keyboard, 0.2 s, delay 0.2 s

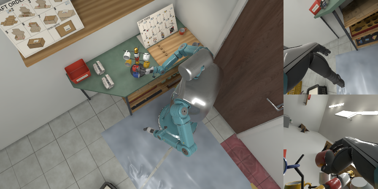R -84 1590 861, -94 -2 35, -24 -68 -69, 51, tips 15 12 124, 24 77 125, 7 77 125. L 26 1852 339, 0 100 0, 89 0 -46, 96, tips 15 12 123, 21 -106 124, 4 -106 125. Base. Camera 2586, -3 93 36, 100 3 0

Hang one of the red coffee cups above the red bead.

R> f3 w1 x15
